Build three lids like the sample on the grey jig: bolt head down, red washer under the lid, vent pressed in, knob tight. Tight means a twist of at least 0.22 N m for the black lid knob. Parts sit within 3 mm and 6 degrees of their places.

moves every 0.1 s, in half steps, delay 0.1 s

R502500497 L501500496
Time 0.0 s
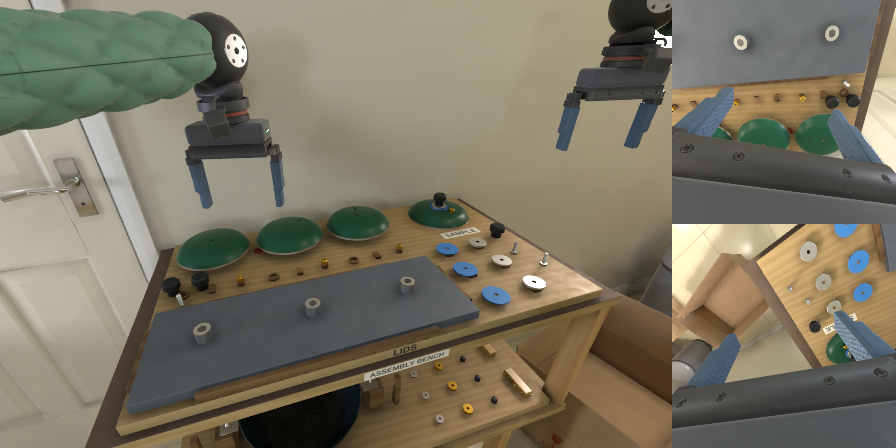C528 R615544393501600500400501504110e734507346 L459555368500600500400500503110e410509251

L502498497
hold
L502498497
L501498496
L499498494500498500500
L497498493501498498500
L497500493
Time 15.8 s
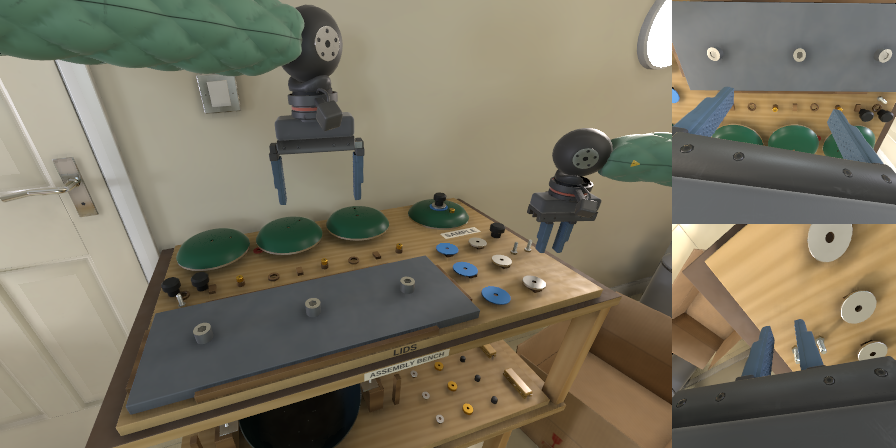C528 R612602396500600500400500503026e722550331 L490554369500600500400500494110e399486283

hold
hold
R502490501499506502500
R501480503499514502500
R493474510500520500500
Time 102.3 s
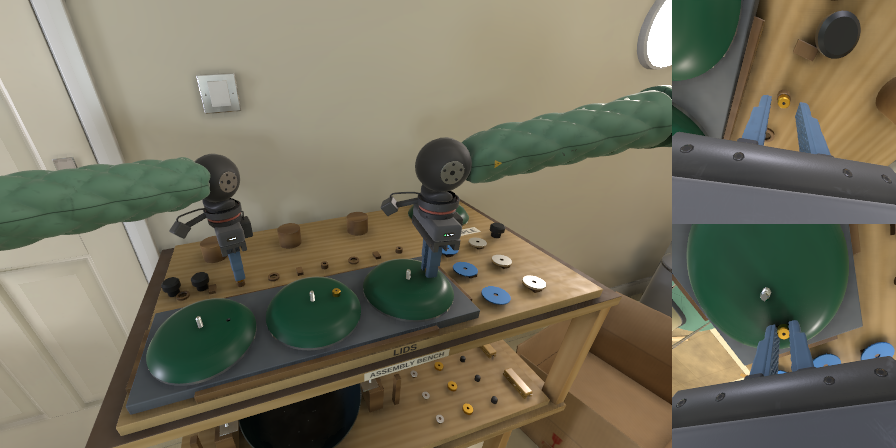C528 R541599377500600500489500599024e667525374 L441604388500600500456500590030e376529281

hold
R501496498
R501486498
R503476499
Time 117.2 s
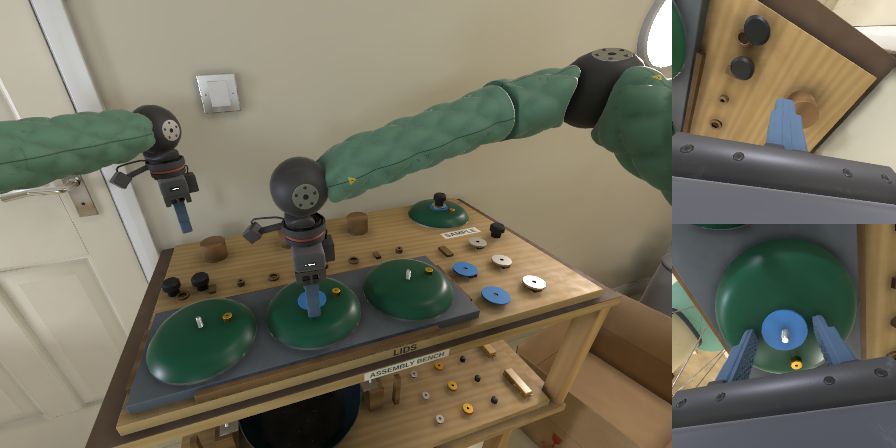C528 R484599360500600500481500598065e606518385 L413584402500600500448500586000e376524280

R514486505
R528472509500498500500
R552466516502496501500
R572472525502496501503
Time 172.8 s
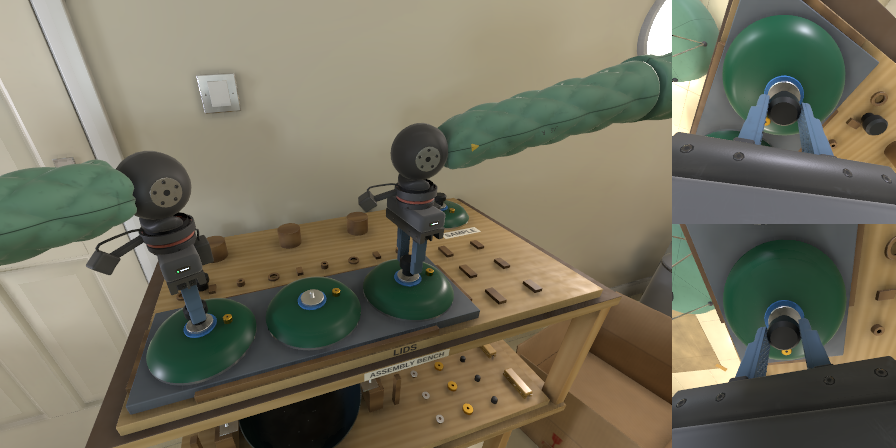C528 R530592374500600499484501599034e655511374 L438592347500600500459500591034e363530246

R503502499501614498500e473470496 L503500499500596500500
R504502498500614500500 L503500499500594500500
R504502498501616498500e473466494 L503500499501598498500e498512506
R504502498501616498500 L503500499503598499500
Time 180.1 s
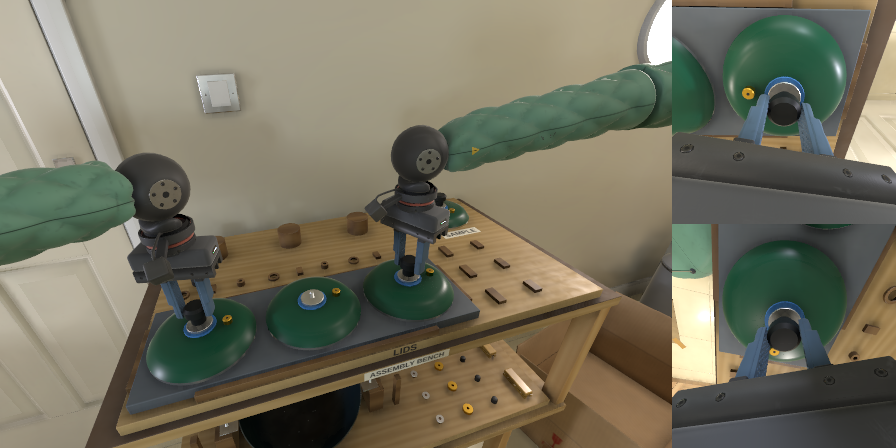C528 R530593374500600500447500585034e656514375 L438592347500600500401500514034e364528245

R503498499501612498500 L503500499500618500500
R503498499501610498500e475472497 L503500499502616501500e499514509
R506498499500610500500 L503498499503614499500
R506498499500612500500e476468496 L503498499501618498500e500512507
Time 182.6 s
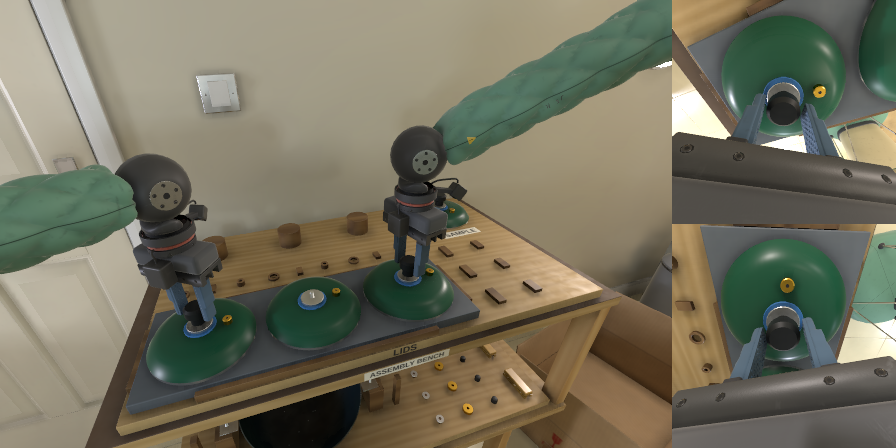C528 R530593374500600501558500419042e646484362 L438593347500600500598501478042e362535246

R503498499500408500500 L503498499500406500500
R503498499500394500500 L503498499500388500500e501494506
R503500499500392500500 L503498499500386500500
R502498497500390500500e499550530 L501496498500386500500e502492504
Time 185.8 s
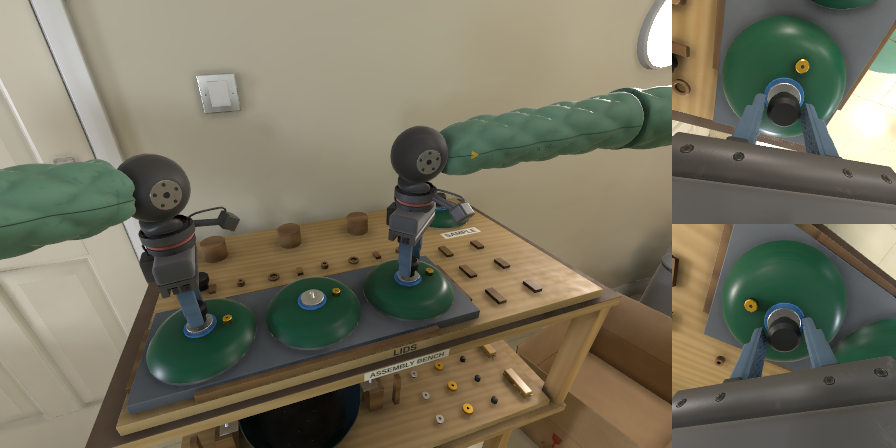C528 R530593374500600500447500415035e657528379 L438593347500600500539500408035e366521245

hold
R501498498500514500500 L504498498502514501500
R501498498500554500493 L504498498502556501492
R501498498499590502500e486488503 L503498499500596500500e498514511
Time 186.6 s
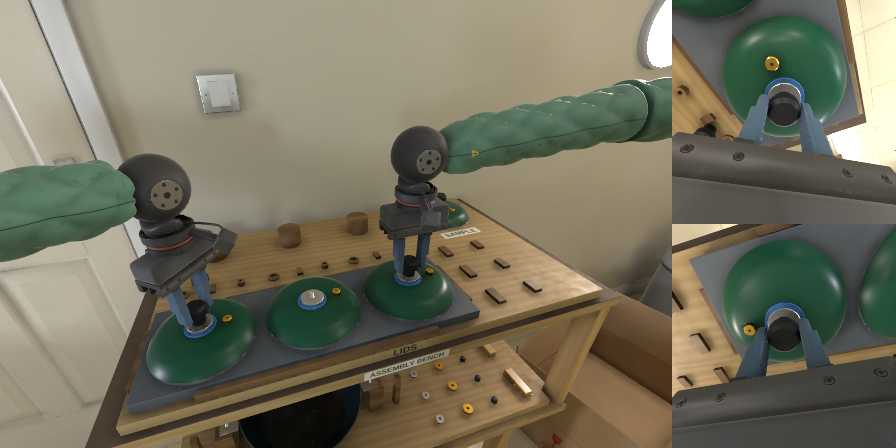C528 R530593374500600500400500493034e657523378 L438593347500600500445500417034e365525245

R503498499502610501500 L503498499500616500500
R503498499502612501500e481476499 L503498499502618501500e499514509
R503498499500612500500 L503498499502616501500
R503498499501612498500e478476500 L503498499500616500500e499514509
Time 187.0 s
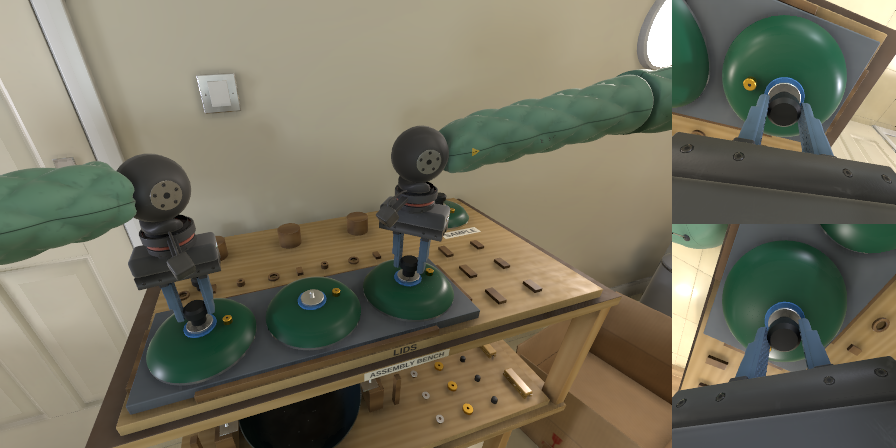C528 R530593374500600499432500573034e656518376 L438593347500600500400500495034e364527245

R503498499501610498500e477474499 L503498499500616500500
R504498501501610498500 L503498499500616500500
R504498501500610500500e479474498 L503498499500616500500e499516509
R504498501500612500500 L503498499501618498500
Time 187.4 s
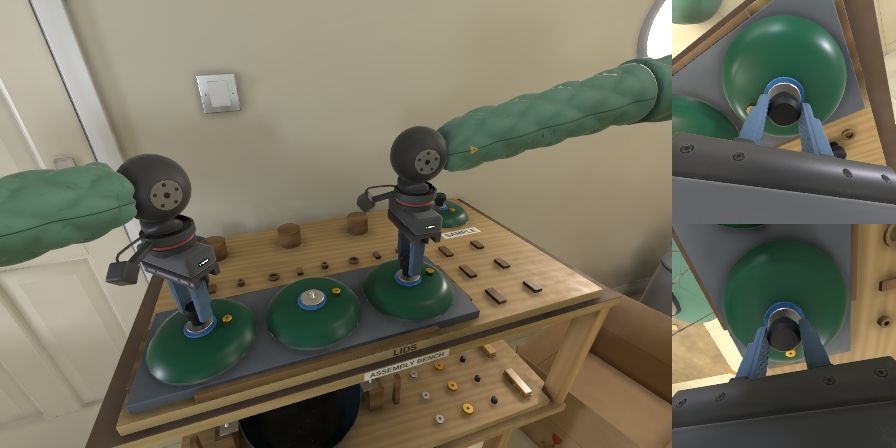C528 R530593374500600499494501600034e655512374 L438593347500600499423500563034e364529246

R506498499501610498500e476470496 L503498499503614499500e498514506
R504498498501612498500 L503498499502616501500
R504500498501612498500e472468495 L503498499500616500500e499510509
R504500498499612497500 L503498499500618500500
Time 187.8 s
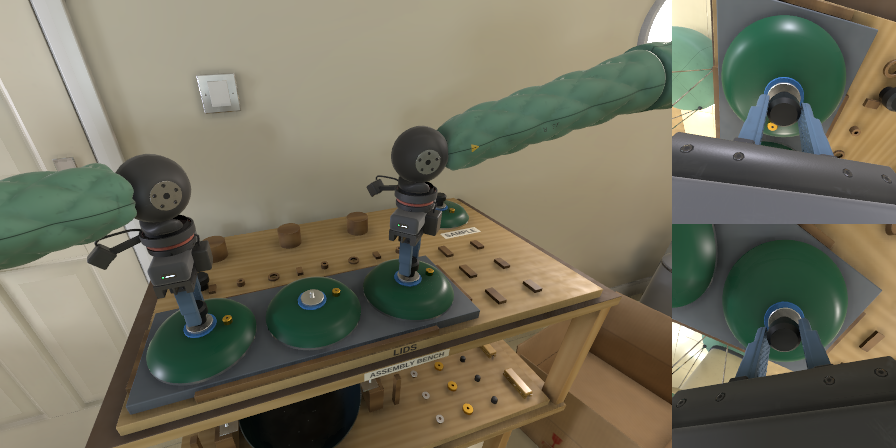C528 R530593374499600500575501566034e654505372 L438593347500600499505501600034e363531246

R504498498499612497500e470466494 L503498499501618498500e497514508
R504498498498610499500 L504498498501616498500
R504500498500612500500e468464493 L504498498500618500500e499512509
R504500498499610497500 L506498499500614500500
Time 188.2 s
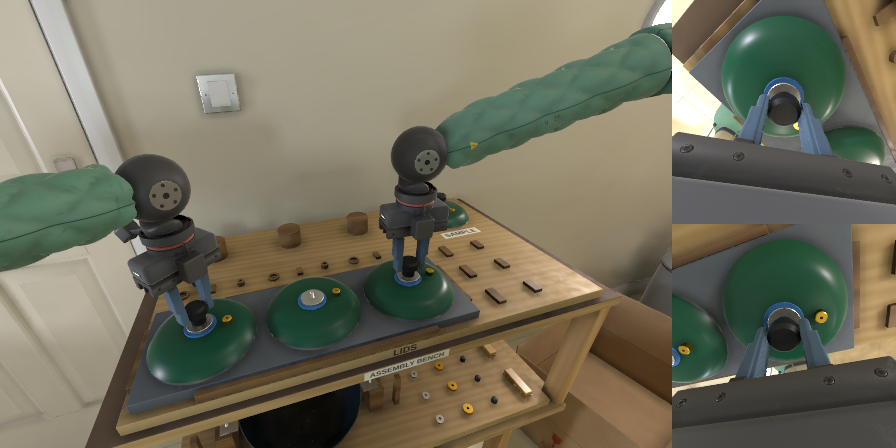C528 R530593374499600500600501503034e651497368 L438593347500600500571500571034e363533246

R504500498499610497500 L504498498500614500500e500510510
R504500498498610499500e465464488 L504498498501614498500
R502500497500612500500 L504498498501618498500
R502500497500598500500 L503498499498604499500e499514512
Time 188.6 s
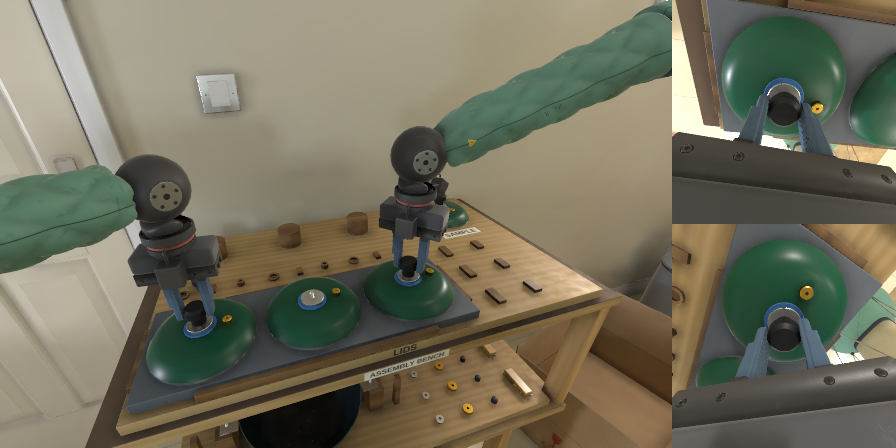C528 R530593374500600501566501425034e647488364 L438593347500600501599500487034e362535246

R502500497500560500500 L503498499498564499500
hold
hold
R502500497497500501510 L504498498500500500510
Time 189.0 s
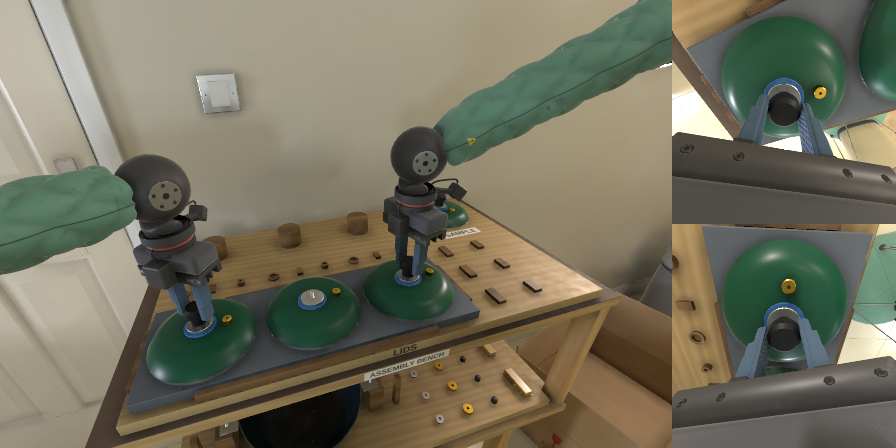C528 R530593374500600501552501415034e646484362 L438593347500600500595500470034e362536246

R502500497498500499508 L504498498500500500508
R502498497500498500500 L504498498500498500500
R503496499500466500500 L503498499500466500500
R503496499499424502500 L503498499500422500500e501494506
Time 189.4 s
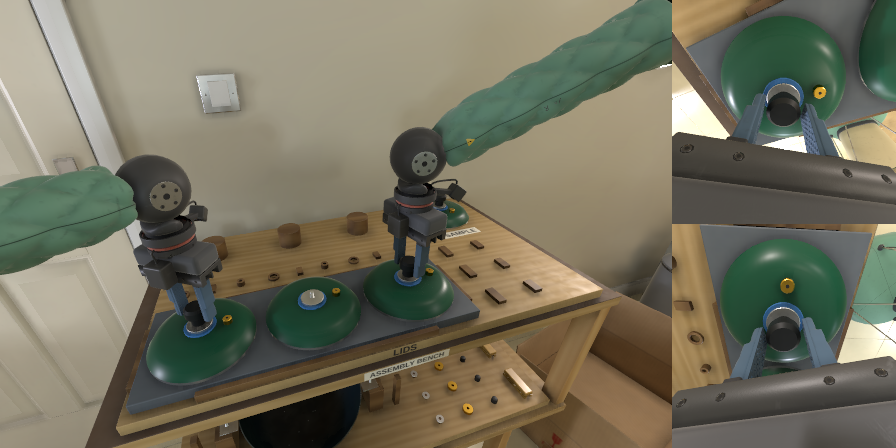C528 R530593374500600500565500424042e646486363 L438593347500600500599500485042e362536246

R503500499499398502500 L503498499500394500500
R503500499500390500500e500550532 L503496499500386500500
R503500499500390500500 L501498498500386500500e503496507
R499498497502390501500 L501498498500384500500
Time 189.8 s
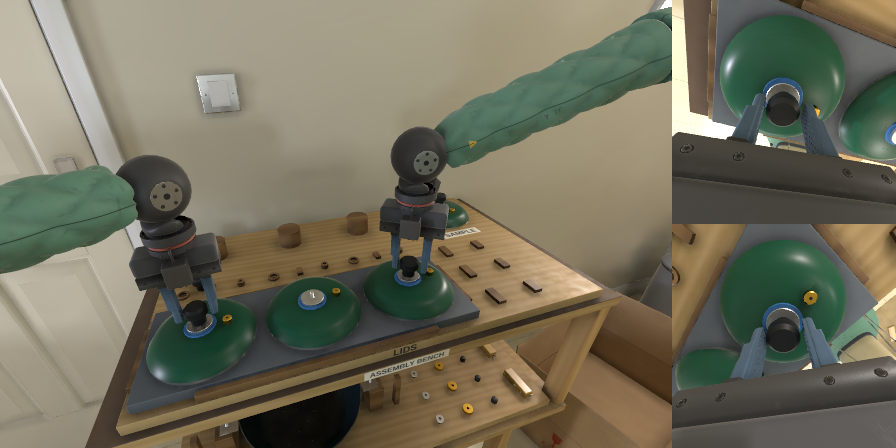C528 R530593374500600500598500482042e650495367 L438593347500600500585500553042e363534246

R502498497502388501500 L502496497500382500500e505494511
R504498498500388500500e497546525 L504498498499382502500
R503498499500390500500 L503496499499386502500
R501500498500388500500e493542524 L503498499500384500500e502494508
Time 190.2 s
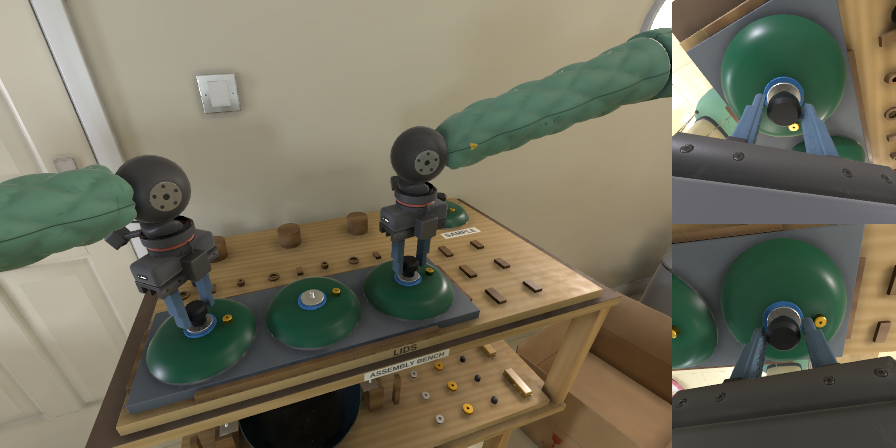C528 R530593374500600500581500558042e653503371 L438593347500600500517500599042e363532246

R501500498500390500500 L501498498500384500500
R503498499500388500500e494538520 L502498497500382500500e503492507
R504498498499390502500 L504498498500384500500
R504498498500390500500e492538519 L503496499500384500500e503492509
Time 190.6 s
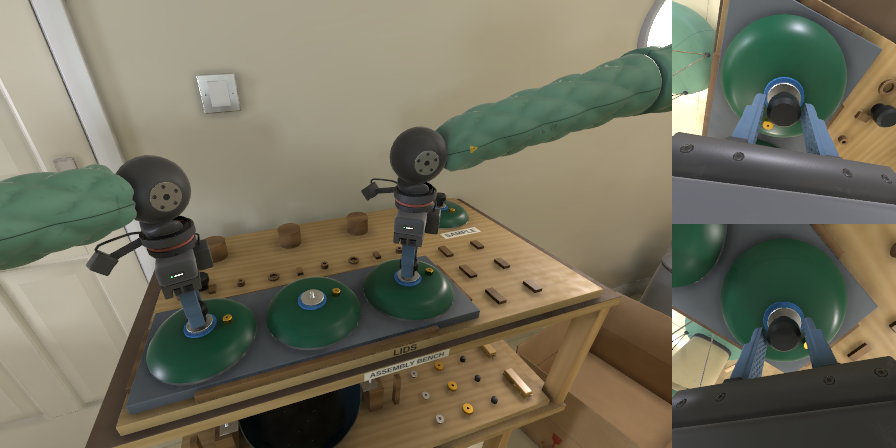C528 R530593374500600500506500600042e655510374 L438593347500600500431500573042e364530245

R501500498502390501500 L503498499500384500500
R501498498502386501500e489534517 L501496498500382500500e503492509
R503500499500388500500 L502498497500384500500
R503498499500388500500e489532517 L503496499500384500500e504490508
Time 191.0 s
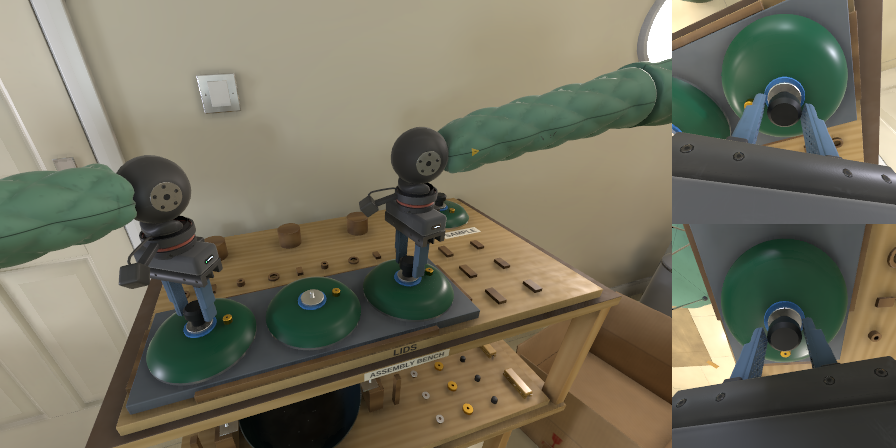C528 R530593374500600501440500580042e656516376 L438593347500600500400500507042e364528245

R503500499500390500500 L503498499500386500500
R501496498500390500500e488530514 L503496499500384500500e503488509
R504500498500390500500 L502498497500384500500
R501498498500390500500e488528514 L503498499500384500500e505490511
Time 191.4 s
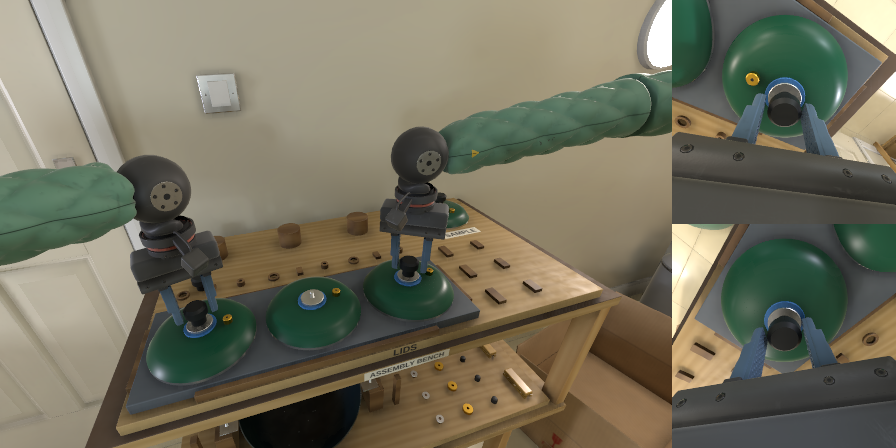C528 R530593374500600500401500513042e657522377 L438593347500600500427500431042e365525245

R501500498500390500500 L503498499500384500500
R501496498500388500500e487526513 L503496499500384500500e505488511
R504498498500388500500 L502498497500382500500
R503498499500390500500e487526513 L504498498500386500500e505488511
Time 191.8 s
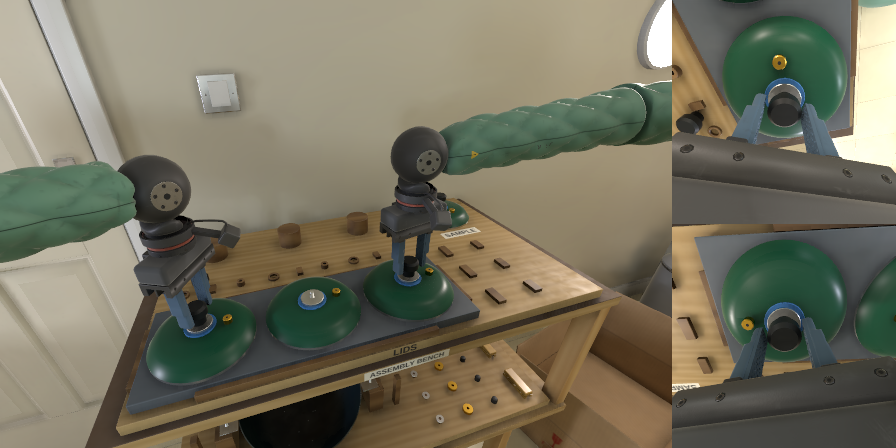C528 R530593374500600500421500438042e657527379 L438593347500600500502500400042e365523245

R503500499500420500500 L503498499500418500500
R501498498500464500500 L503496499500462500500
hold
hold
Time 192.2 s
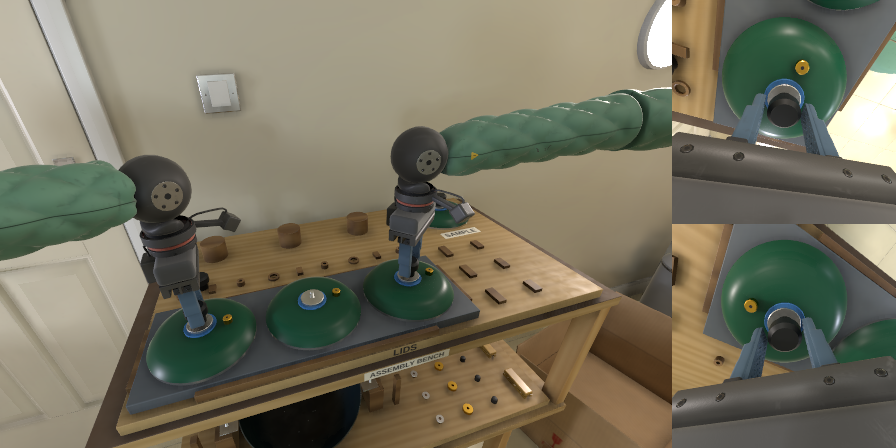C528 R530593374500600500448500415042e657529379 L438593347500600500539500408042e366521245

R504498498502500501487 L501498498500500500487
hold
hold
hold
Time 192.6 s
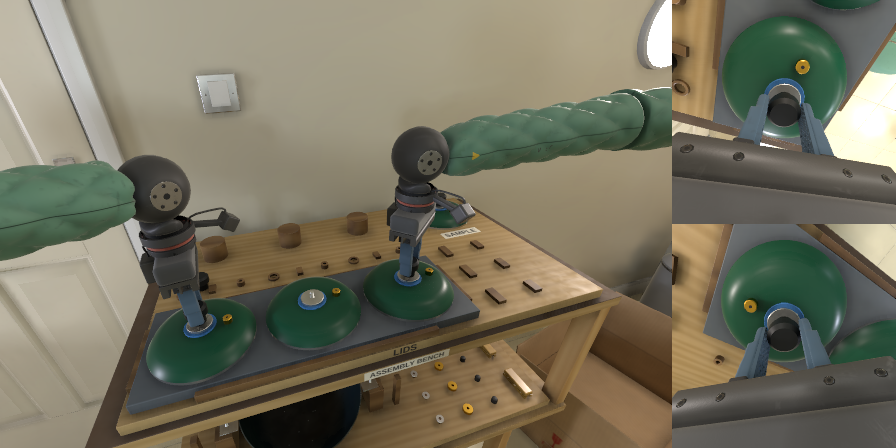C528 R530593374500600500448500414034e657529379 L438593347500600500539500408035e366521245

R503498499500502500500 L504498498500502500500
R503500499500532500493 L504498498500534500492
R503500499500576500500e483490503 L504498498500578500500e499512512
R503500499500602500504 L503498499500608500500
R503500499500610500500e483482500 L503498499500616500500e498516513
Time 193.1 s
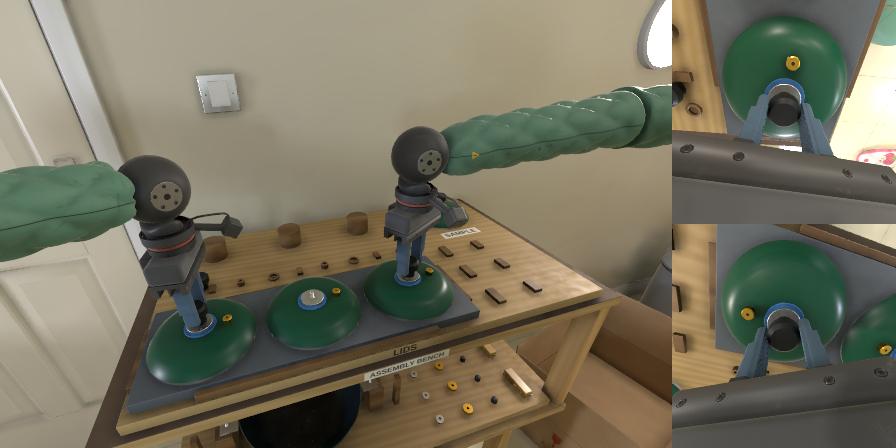C528 R530593374500600500412500453034e657527379 L438593347500600500483500401035e365523245

R503500499500612500500 L503498499500618500500
R503500499500612500500e482480502 L503498499500616500500e498514511
R503500499500610500500 L503498499502614501500
R503500499500612500500e480478501 L503498499502616501500e499512509
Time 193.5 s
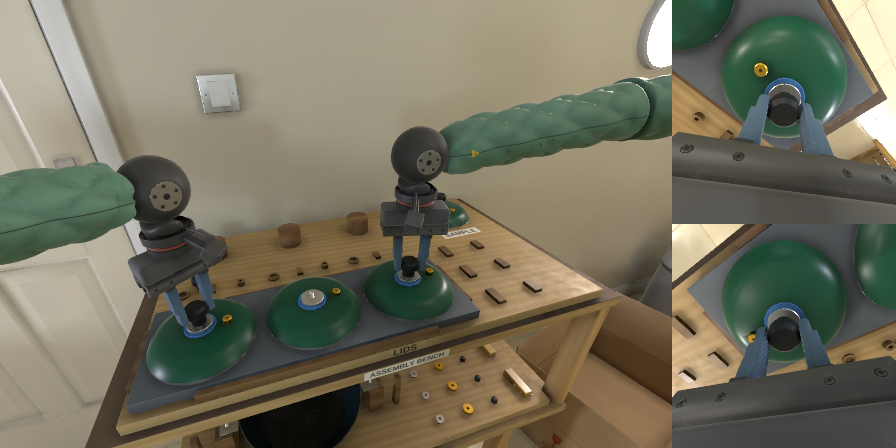C528 R530593374500600500402500521034e657522377 L438593347500600500422500438035e364526245

R503500499500610500500 L503498499500616500500
R503500499501612498500e478476500 L503498499500618500500e498514511
R503500499501610498500 L503498499502616501500
R503500499501610498500e479474498 L503498499502614501500e498514511
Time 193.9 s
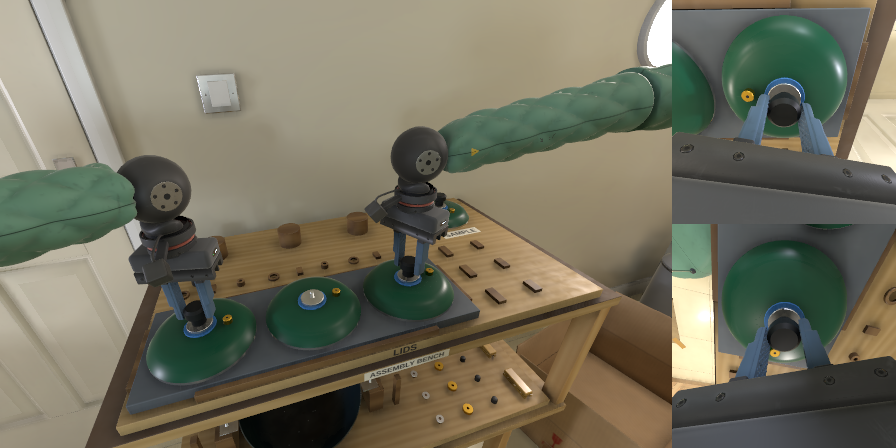C528 R530593374500600500455500589034e656516376 L438593347500600500403500526035e364528245

R506500499500612500500 L503498499500618500500
R506500499500610500500e479474498 L503498499500616500500e499512509
R504500498500612500500 L503498499501616498500
R504500498501612498500e473470496 L503498499503616499500e498512506
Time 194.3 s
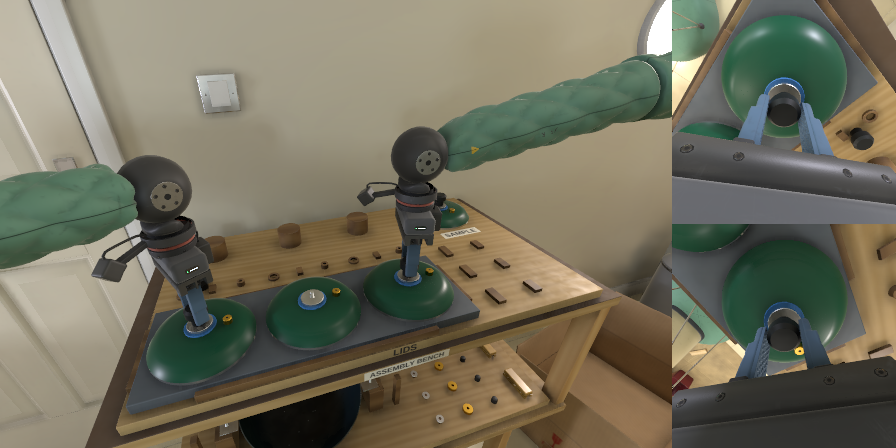C528 R530593374499600500523500597034e655510374 L438593347500600499445500583035e363530246

R504500498499612497500 L503498499501618498500
R504500498498610499500e472470495 L504498501500616500500e499512509
R504500498498610499500 L504498501500614500500
R504500498500612500500 L506498499503618499500e498512506
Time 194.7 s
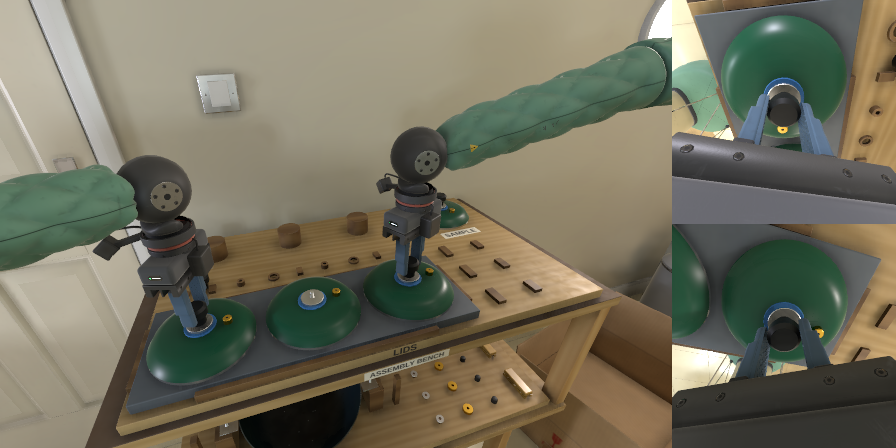C528 R530593374500600500586500551034e653503371 L438593347499600499526501597035e363532246

R504500498500610500500 L504498498501614498500
R502500497500610500500e467464492 L504498498501616498500e498514506
R502500497498612499500 L504498498499618497500
R502500497498610499500 L504498498501618498500e500512507
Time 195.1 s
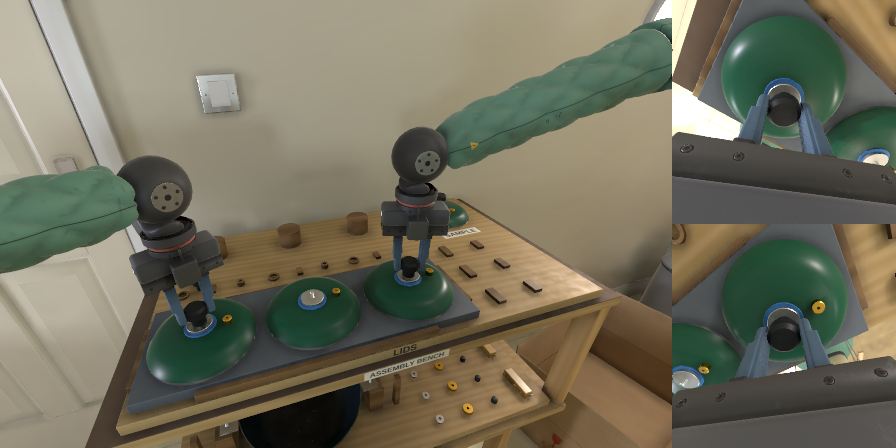C528 R530594374500600500594500465034e650495367 L438593347500600500593500537035e363534246

R502500497498610499500 L504498498500614500500
R502500497500610500500e460460487 L506498499500614500500
R502500497500580500500 L504498498498584499500
R502500497500538500500 L504498498498540499500
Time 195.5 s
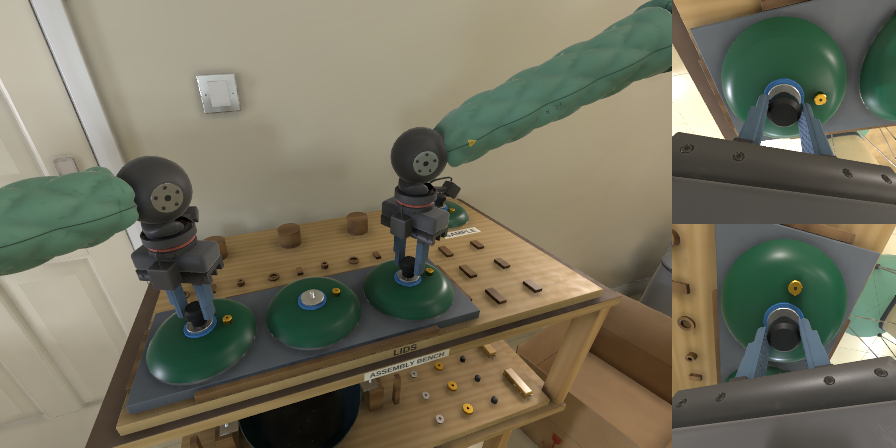C528 R530594374500600501554501416034e647486363 L438593347500600500596500471035e362536246

hold
hold
R504500498499500502510 L504498498500500500510
R502500497499500502508 L504498498501500498507
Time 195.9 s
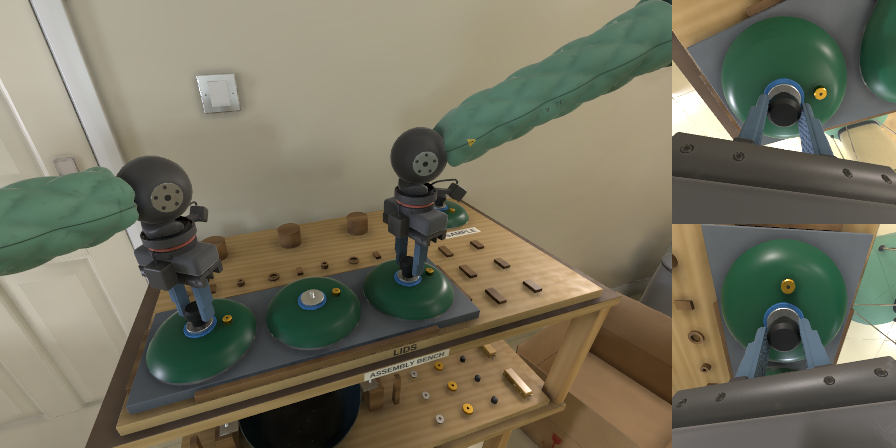C528 R530594374500600501553501415043e646486363 L438593347499600500595501470035e362536246

hold
R501498498500498500500
hold
R503498499500468500500 L501498498500468500500e503494507
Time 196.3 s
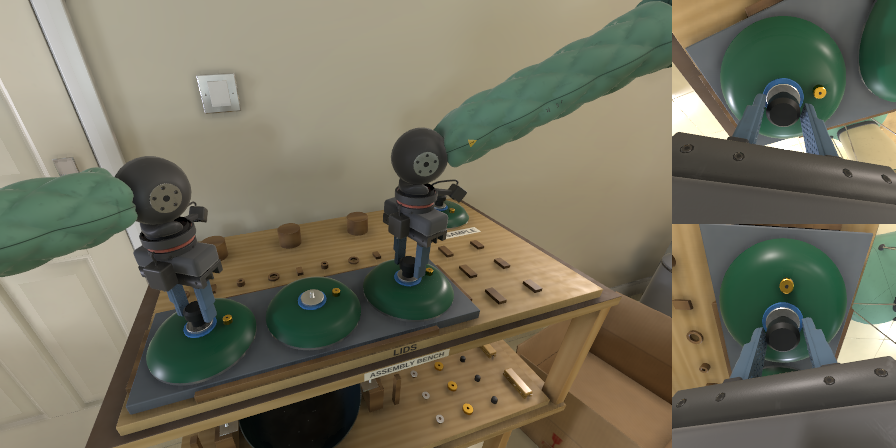C528 R530594374500600500555500416042e646486363 L438594347500600500596500472042e362536246

R503498499500426500500 L503496499500422500500
R503498499500398500500e499550533 L503496499500394500500
R503498499500390500500 L503498499500384500500
R503498499500390500500 L501498498500386500500e503494507
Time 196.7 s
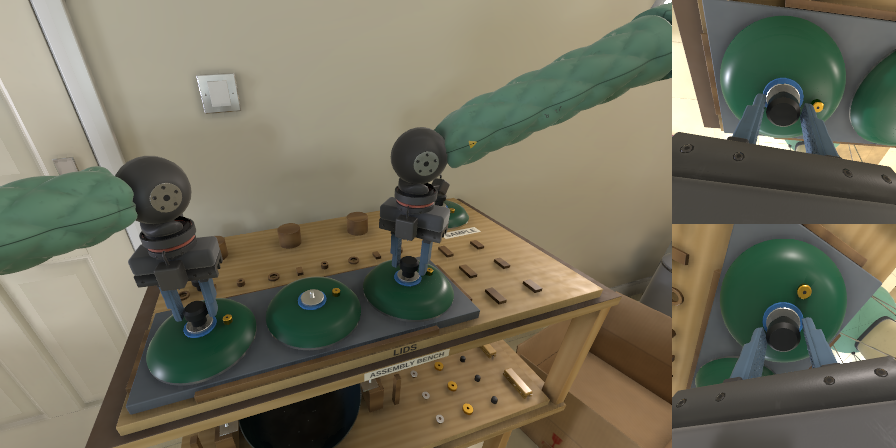C528 R530594374500600500596500473042e650494367 L438593347500600500589500545042e363534246

R501500498500388500500e498548528 L502498497500384500500
R501498498502390501500 L503496499500386500500
R502498497502388501500e495544525 L503498499500384500500e502496511
R503498499500390500500 L503498499500384500500
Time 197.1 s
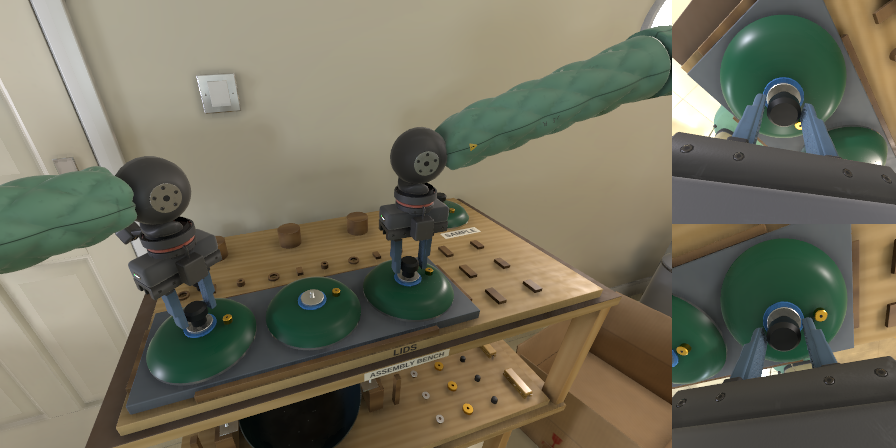C528 R530594374500600500591500541042e653502370 L438594347500600500538500593042e363533246

R503500499500388500500e493542522 L504496498500382500500e502492511
R503500499500388500500 L502498497500382500500
R504498498500390500500e494538520 L501496498500384500500e504492508
R502498497500388500500 L501498498500384500500
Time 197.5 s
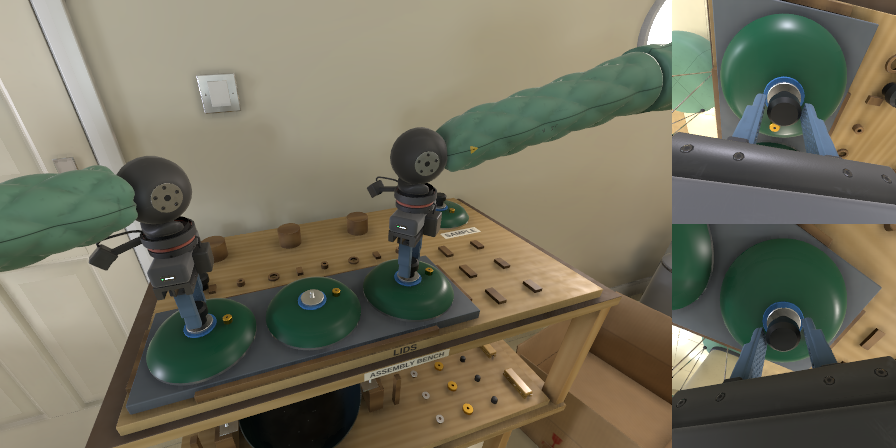C528 R530594374500600500535500594042e654509373 L438594347500600500457500590042e363531245

R501498498500388500500e492536519 L503496499500384500500e503490509
R501500498500388500500 L504500498500382500500
R503498499500392500500e491534516 L503498499500386500500e503492509
R504500498499390502500 L503498499500384500500
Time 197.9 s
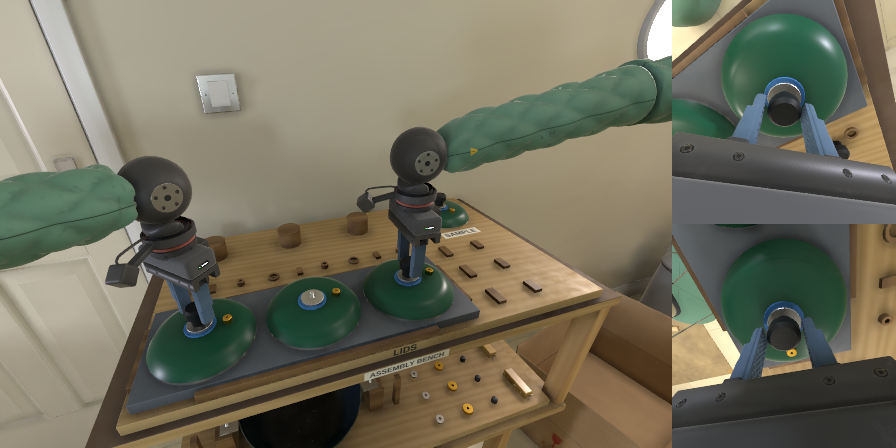C528 R530594374501600500457500590042e655516375 L438594347500600500404500528042e364529245

R503498499499390502500e491532516 L503496499500384500500e503492509
R503500499500388500500 L504496498500384500500
R501498498502388501500e485528514 L501496498500384500500e504490508
R502500497500390500500 L501498498500386500500
